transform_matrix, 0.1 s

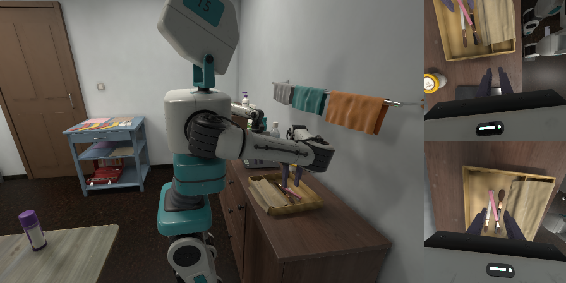R 469 26 65, 0 1 -100, -100 -1 0, 50. L 387 231 92, 0 -25 -97, -100 -5 2, 20. Base. Camera -10 -725 588, 14 93 -35, 99 -15 -2
right matrix: 0.011 -1.000 -0.003 0.469 -1.000 -0.011 0.012 0.026 -0.012 0.003 -1.000 0.065; gripper: 0.050
left matrix: 0.055 -0.998 -0.003 0.387 -0.968 -0.052 -0.247 0.231 0.247 0.017 -0.969 0.092; gripper: 0.020
base: 0.000 0.000 0.000

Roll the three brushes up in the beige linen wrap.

right matrix: 0.008 -1.000 0.005 0.472 -1.000 -0.008 0.007 0.032 -0.007 -0.005 -1.000 0.061
left matrix: 0.056 -0.998 -0.010 0.386 -0.969 -0.052 -0.240 0.231 0.239 0.023 -0.971 0.091
